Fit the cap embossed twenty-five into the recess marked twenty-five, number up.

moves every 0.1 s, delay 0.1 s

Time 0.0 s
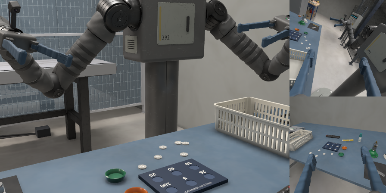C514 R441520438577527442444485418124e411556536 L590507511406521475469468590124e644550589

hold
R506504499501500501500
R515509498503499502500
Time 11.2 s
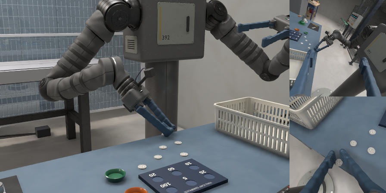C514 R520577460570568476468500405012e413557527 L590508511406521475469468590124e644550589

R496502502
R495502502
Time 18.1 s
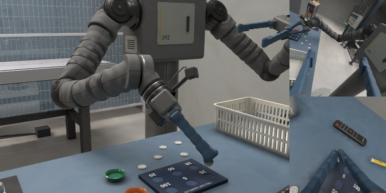C514 R537569395560564452475458413002e441553482 L590508511406521475469468590124e644550589

R500506498501502500500
R500503500
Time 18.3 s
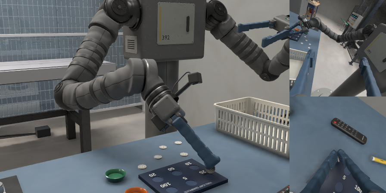C514 R537571394559564451473459413002e441553482 L590508511406521475469468590124e644550589

hold
R500501501500500500500
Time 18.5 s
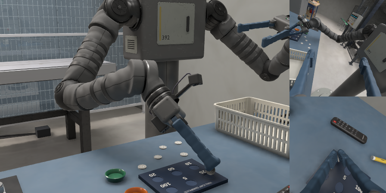C514 R537571394559565451473459413002e441553482 L590508511406521475469468590124e644550589

hold
R499502501
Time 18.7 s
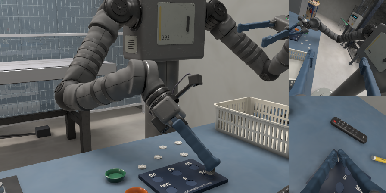C514 R537571394559565451473459413002e441553482 L590507511406521475469468590124e644550589

R498503500
R498505500
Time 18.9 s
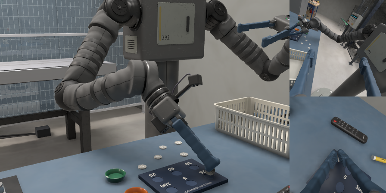C514 R537572395559565451473459413002e441554482 L590508511406521475469468590124e644550589

R499506500
R500507500
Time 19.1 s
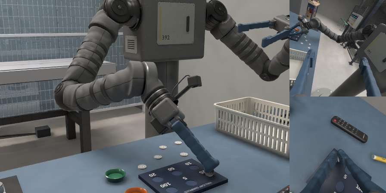C514 R536573395559565451473459413002e441554483 L590508511406521475469468590124e644550589

R500507500
R500507500
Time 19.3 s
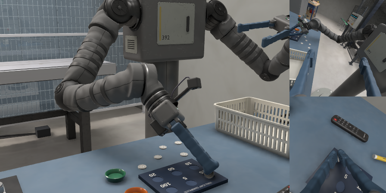C514 R536574395559564451473459413001e441554483 L590507511406521475469468590124e644550589

R500500500
hold
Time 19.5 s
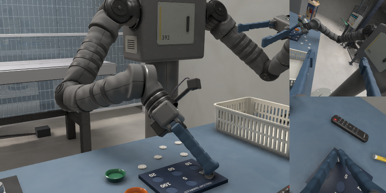C514 R536574395559564451473459413001e441554483 L590507511406521475469468590124e644550589

hold
hold
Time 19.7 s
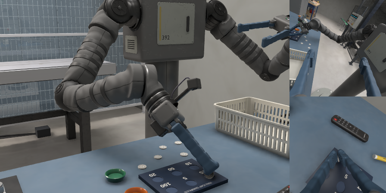C514 R536574395559565451473459413002e441554483 L590508511406521475469468590124e644550589

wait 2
R500500500500500500510
R500500500500500500507
hold
R500499500
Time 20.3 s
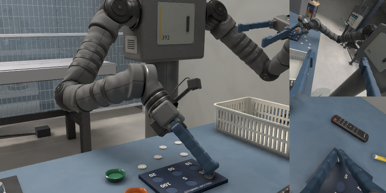C514 R536574395559565451473459413002e441554483 L590508511406521475469468590124e644550589

hold
hold
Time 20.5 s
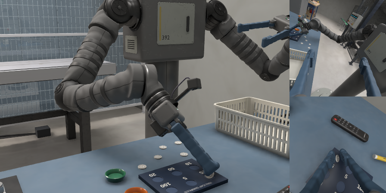C514 R536573395559565451473459413013e441554483 L590508511406521475469468590124e644550589

hold
R500500500
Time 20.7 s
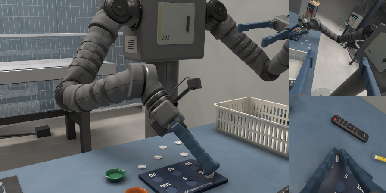C514 R536573395559565451473459413013e441554483 L590508511406521475469468590124e644550589

hold
hold
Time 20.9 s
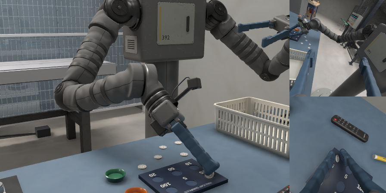C514 R536573395559565451473459413013e441554483 L590508511406521475469468590124e644550589

R500500502
R501500503
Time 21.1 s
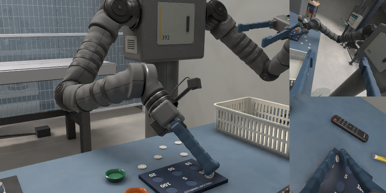C514 R536573395559565451473459413013e441554483 L590508511406521475469468590124e644550589

R501500505
R502500506
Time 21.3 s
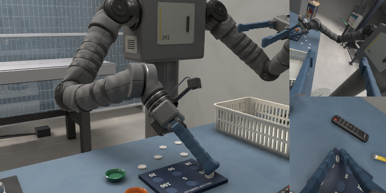C514 R537573395559564451473459413013e441554483 L590508511406521475469468590124e644550589

R502500508
R502499508
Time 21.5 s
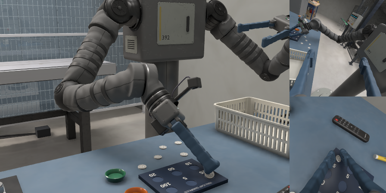C514 R537573396559564451473459413013e440554484 L590508511406521475469468590124e644550589

R503495509
R503492509
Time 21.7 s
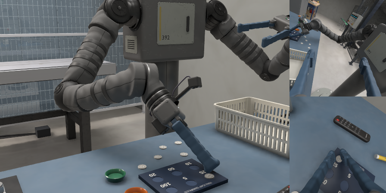C514 R537573398559564451473459413013e440555484 L590508511406521475469468590124e644550589

R502493507
hold
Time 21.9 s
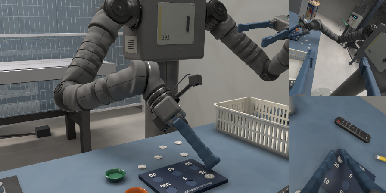C514 R538572399559564451473459413013e440554484 L590508511406521475469468590124e644550589

hold
hold
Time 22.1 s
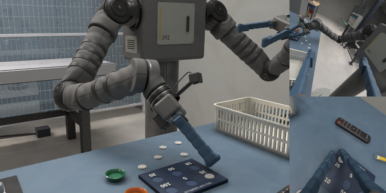C514 R538571400559565451473459413013e440554484 L590508511406521475469468590124e644550589

R499494500502502498540
R499489500505504496540
R496480500509508492540
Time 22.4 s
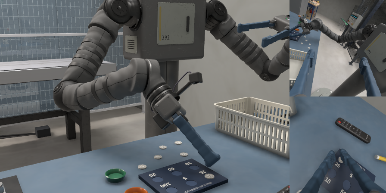C514 R538570400559564451471460413013e440554484 L590508511406521475469468590124e644550589

R493475501512511490540
R488473503514513488539
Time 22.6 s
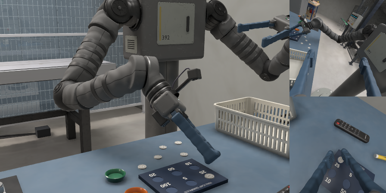C514 R537567400560564452466466412045e440554483 L590508511406521475469468590124e644550589

R483474504515514487500
R478478504515514487500e484495504
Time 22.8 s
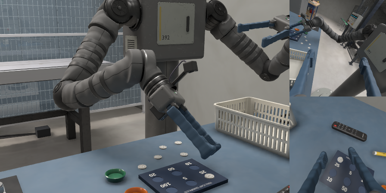C514 R535563400561564452458475413070e439554484 L590508511406521475469468590124e644550589

R475481504515513487500e481495506
R477485504513511489500
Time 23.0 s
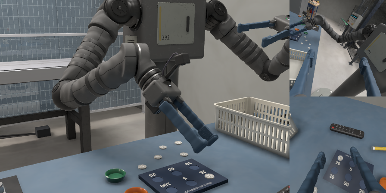C514 R532560401562563453450485415070e436553485 L590507511406521475469468590124e644550589

R482490504510509491500
R488495502
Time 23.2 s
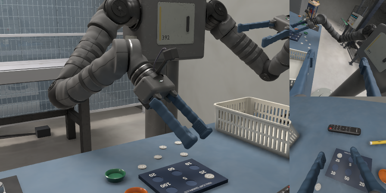C514 R528557402563562453444495417070e434553486 L590507511406521475469468590124e644550589

hold
hold
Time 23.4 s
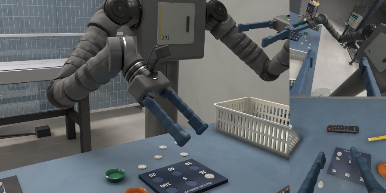C514 R526556402563562453441499419070e433553487 L590507511406521475469468590124e644550589

hold
hold
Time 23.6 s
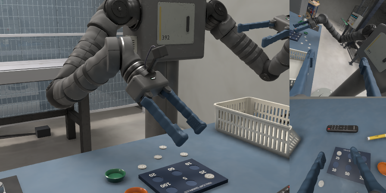C514 R526556402563562453441500419070e433553487 L590508511406521475469468590124e644550589

hold
hold
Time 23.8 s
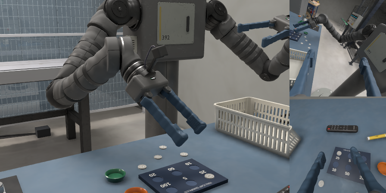C514 R526556402563562453441500419070e433553487 L590508511406521475469468590124e644550589

hold
hold
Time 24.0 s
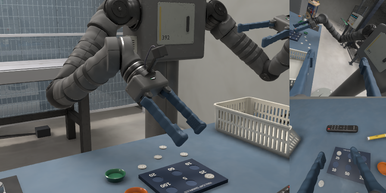C514 R526556402563562453441500419070e433553487 L590508511406521475469468590124e644550589

hold
hold
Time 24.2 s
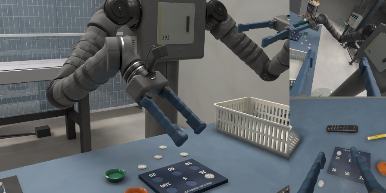C514 R526556402563562453441500419070e433553487 L590508511406521475469468590124e644550589

done
